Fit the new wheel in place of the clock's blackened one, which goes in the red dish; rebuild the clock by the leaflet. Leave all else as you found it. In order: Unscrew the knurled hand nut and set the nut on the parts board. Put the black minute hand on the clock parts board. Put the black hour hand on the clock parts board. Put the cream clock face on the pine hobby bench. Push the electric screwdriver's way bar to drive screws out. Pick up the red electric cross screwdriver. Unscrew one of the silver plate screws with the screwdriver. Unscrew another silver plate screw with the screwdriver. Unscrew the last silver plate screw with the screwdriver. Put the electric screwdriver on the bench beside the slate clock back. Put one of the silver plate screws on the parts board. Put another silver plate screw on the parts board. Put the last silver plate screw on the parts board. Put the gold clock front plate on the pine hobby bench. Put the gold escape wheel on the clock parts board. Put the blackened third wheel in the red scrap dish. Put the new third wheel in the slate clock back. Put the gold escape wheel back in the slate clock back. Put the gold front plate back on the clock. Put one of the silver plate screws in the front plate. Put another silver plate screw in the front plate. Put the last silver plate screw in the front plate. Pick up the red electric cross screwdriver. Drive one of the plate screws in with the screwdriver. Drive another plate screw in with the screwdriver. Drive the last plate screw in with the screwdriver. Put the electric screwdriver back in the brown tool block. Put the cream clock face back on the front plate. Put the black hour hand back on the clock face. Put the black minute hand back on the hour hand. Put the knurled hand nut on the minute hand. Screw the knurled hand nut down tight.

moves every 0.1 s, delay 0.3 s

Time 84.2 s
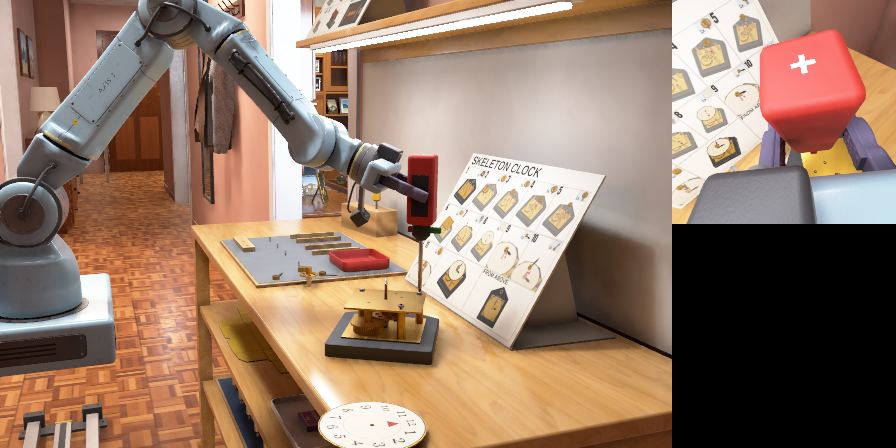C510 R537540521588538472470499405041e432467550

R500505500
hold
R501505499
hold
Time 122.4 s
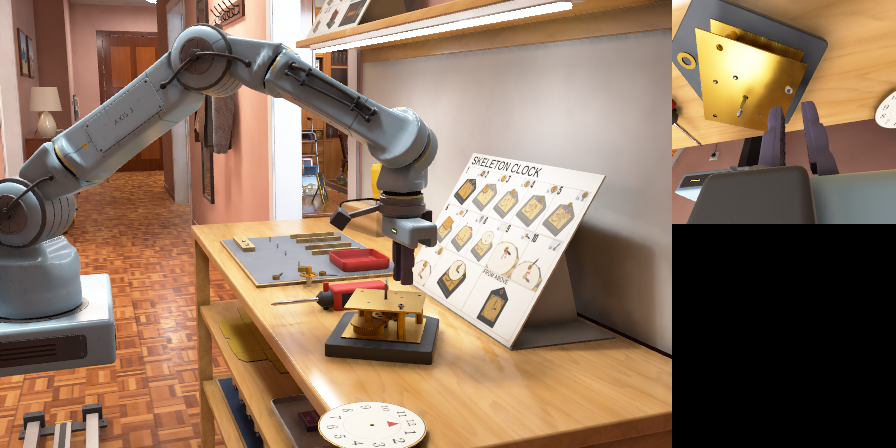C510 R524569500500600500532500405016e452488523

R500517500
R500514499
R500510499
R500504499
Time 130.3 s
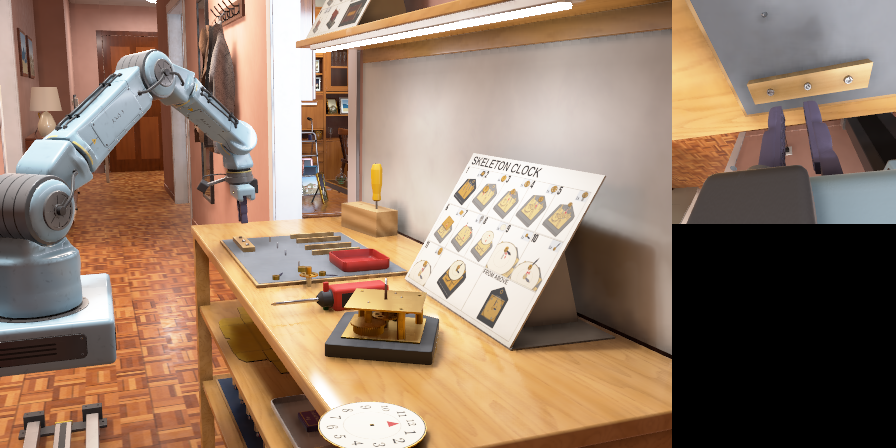C510 R441579678505600504534502406018e401489615

R528489442504488486500
R528489442505486485500
R528489443507487486500
R527489444507488486500
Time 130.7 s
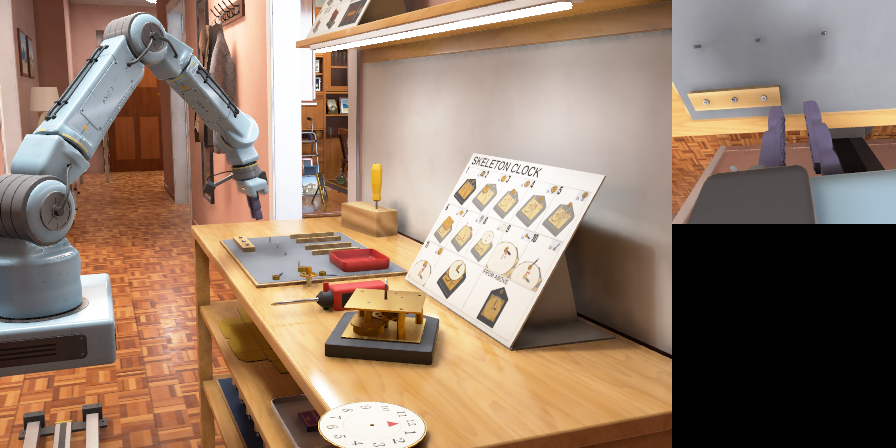C510 R453573654520597509545499411018e401473600

R524490450507490487500
R522491454506492488500
R522491455506493488500
R523491454507493488500e513493462
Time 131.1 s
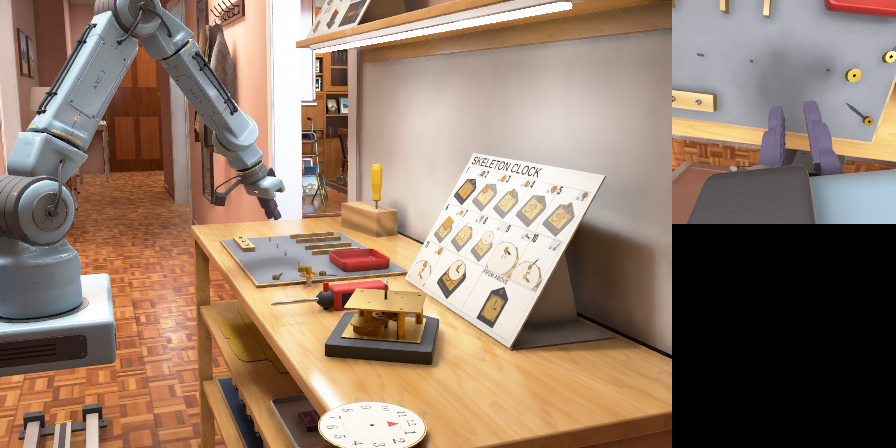C510 R465568629537590524561496421018e404462581

R524490450508494487500e513495462
R525489447508494486500e514497463
R527488443508494484500
R527488442508494483500
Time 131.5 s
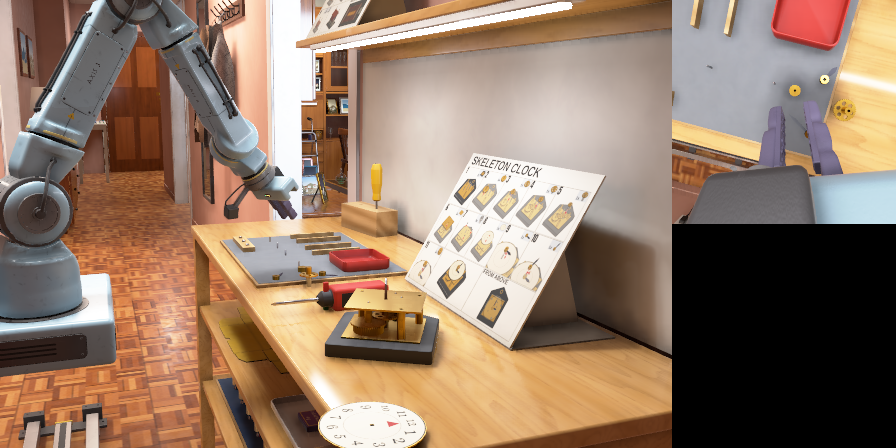C510 R475564609549579538569491428018e410457564

R527488441509494482500
R527487442508494481500
R527487442507494480500
R527487442506493478500
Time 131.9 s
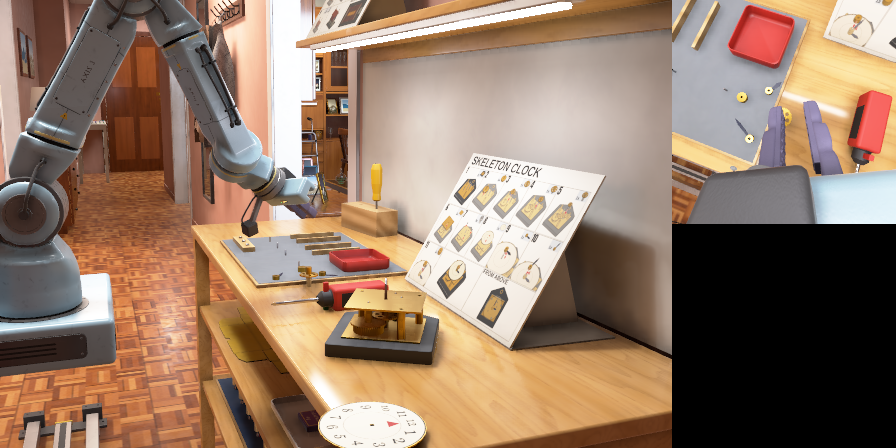C510 R486559585561561551573484433018e416457549

R526487443505491476500
R525488446504490475500
R523489449502489475500
R520490453500489475500
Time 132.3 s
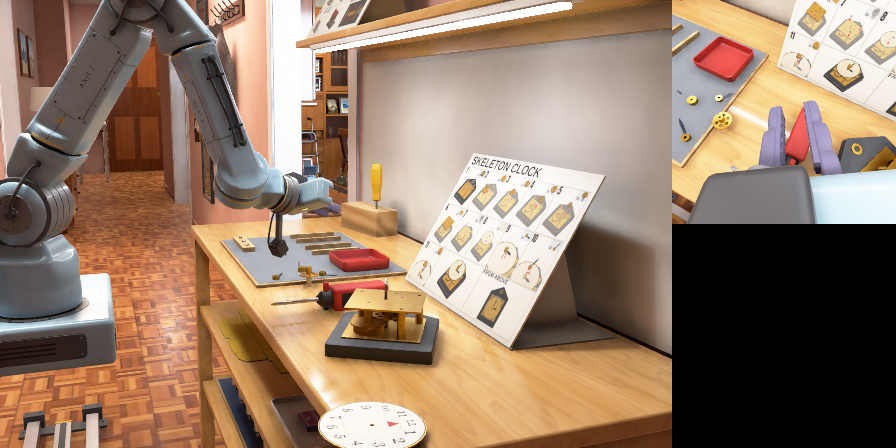C510 R497553560570534563572469438018e426462533

R518490458498488475500
R517491462496488475500
R516492463495488475500
R515493464494488476500e512528473
